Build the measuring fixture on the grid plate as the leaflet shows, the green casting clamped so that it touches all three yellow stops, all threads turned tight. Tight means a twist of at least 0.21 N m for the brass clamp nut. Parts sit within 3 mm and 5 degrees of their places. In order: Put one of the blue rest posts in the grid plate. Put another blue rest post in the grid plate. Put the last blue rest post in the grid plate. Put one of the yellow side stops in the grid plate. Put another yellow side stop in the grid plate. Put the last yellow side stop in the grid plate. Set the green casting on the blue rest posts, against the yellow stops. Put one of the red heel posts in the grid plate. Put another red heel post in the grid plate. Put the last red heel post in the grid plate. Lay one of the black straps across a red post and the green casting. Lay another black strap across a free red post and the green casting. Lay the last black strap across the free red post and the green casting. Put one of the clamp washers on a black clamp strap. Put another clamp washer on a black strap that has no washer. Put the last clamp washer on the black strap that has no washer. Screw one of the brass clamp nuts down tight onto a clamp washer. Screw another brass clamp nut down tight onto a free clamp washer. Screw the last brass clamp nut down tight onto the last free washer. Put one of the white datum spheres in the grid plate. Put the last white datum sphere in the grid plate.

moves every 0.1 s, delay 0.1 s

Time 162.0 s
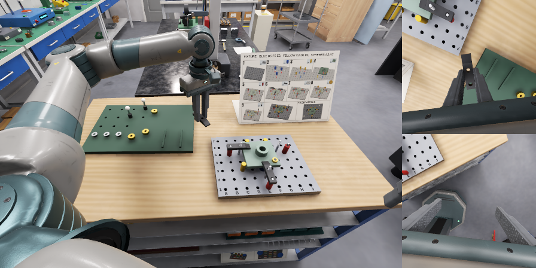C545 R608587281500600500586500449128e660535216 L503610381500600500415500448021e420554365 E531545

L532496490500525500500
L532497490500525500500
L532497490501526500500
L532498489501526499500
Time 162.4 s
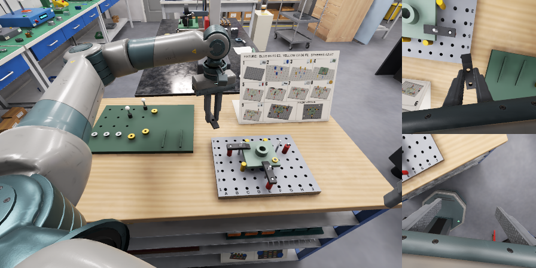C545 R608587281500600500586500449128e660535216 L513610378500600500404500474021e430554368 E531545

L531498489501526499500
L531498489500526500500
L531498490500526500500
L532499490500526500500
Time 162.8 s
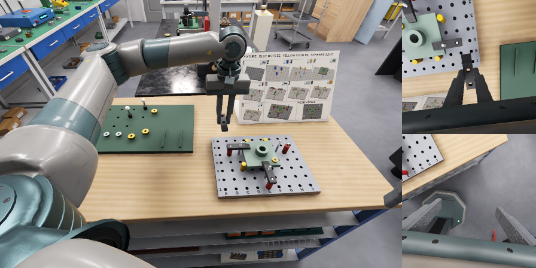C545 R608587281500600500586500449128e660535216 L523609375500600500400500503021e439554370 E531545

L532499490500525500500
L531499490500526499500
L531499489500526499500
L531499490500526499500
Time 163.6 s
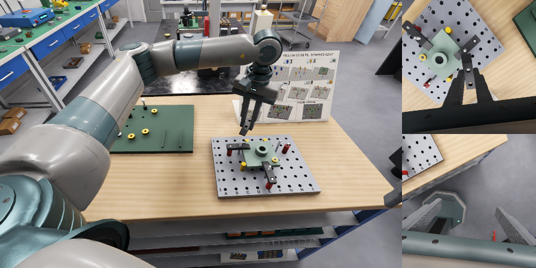C545 R608587281500600500586500449128e660535216 L544610369500600500417500556021e459554370 E531545

L531500490500526499500
L531501490500526499500
L531501490500526499500
L531502489500525500500
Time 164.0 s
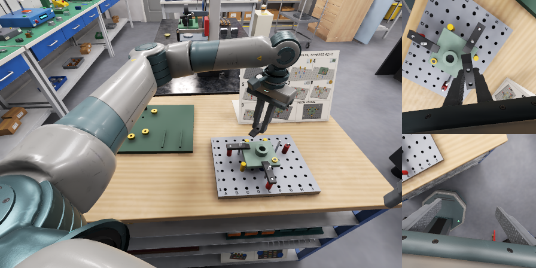C545 R608587281500600500586500449128e660535216 L554610366500600500437500578021e469554369 E531545

L531502490500525500500
L530502490501526500500
L530503490501526499500
L529505490501526499500
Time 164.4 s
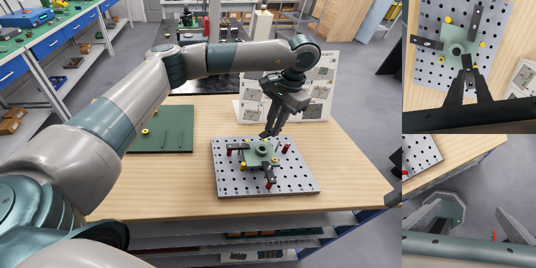C545 R608587281500600500586500449128e660535216 L564611363500600500461500592021e480554367 E531545

L527507491500526499500
L522508493500523500500
L515508495500520500500
L509506496500514500500
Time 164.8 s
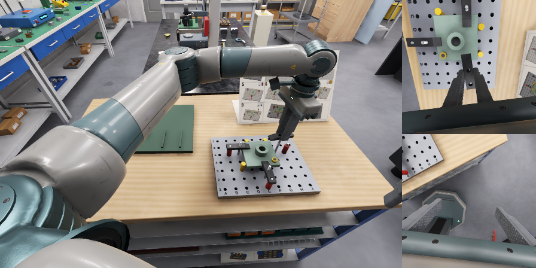C545 R608587281500600500586500449128e659535216 L572614361500600500487500599021e487555364 E531545

hold
L500501499
hold
hold
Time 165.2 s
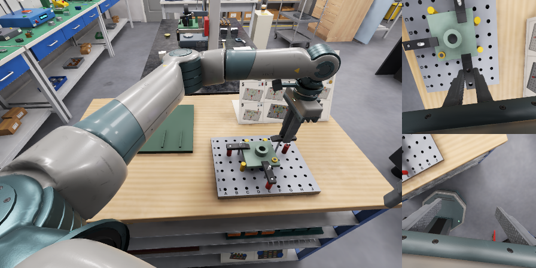C545 R608587281500600500586500449128e660535216 L573615360500600500494500600021e488555364 E531545

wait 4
L497498500
hold
hold
hold
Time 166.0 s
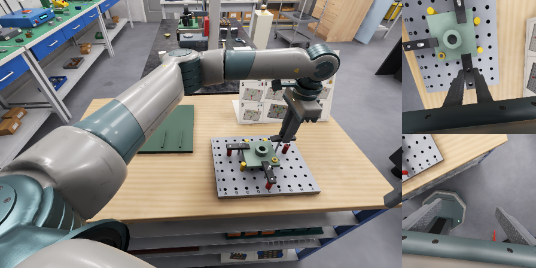C545 R608587281500600500586500449128e660535216 L573615360500600500494500600021e488555364 E531545

L499499499
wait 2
L499500500500501500500
L499502500
L499504500
L498506499
L498506499
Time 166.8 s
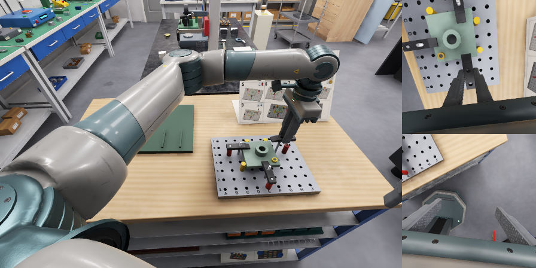C545 R608587281500600500586500449128e660535216 L573617361500600500494500600021e488556364 E531545

L498506499
L498506500
L499506500
L499507500
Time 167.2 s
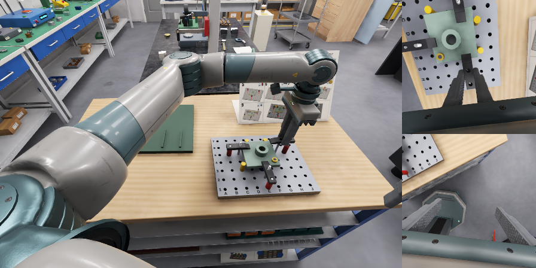C545 R608587281500600500586500449128e660535216 L573619360500600500495500600021e488558364 E531545

L499506500
L499506499
L499506499
L498506499
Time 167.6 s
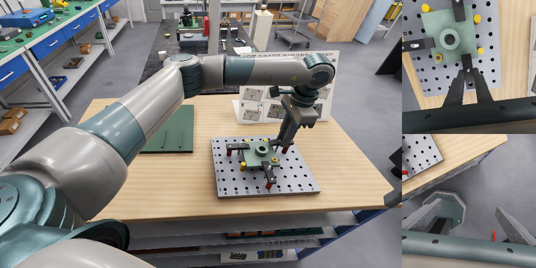C545 R608587281500600500586500449128e659535216 L573621361500600500494500600021e488559364 E531545

L498507499
L498507500
hold
hold
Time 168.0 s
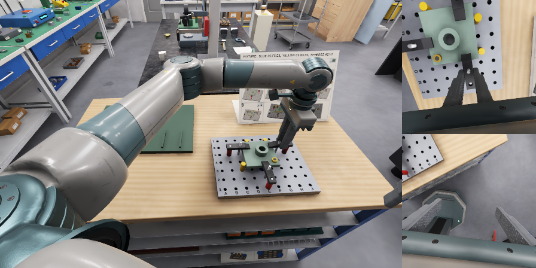C545 R608587281500600500586500449128e660535216 L573624361500600500495500600021e488560364 E531545

hold
hold
L499501499500500500515
hold
hold
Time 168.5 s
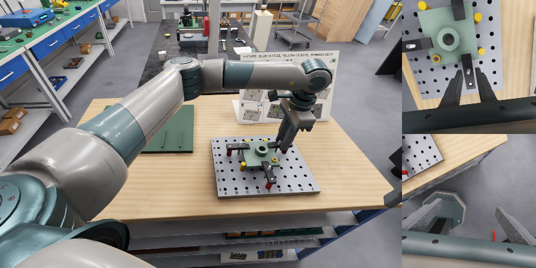C545 R608587281500600500586500449128e660535216 L573625361500600500495500600036e488561364 E531545

hold
L498498500
L498490500
L497478500500501500500
L485467501500503500500
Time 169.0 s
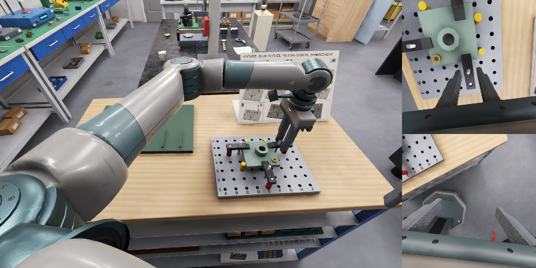C545 R608587281500600500586500449128e660535216 L573622361500600500495500600036e488559364 E531545

L468460504500506500500
L449463507500508499500
L435471509500510500500e441483516
L428480511500511500500
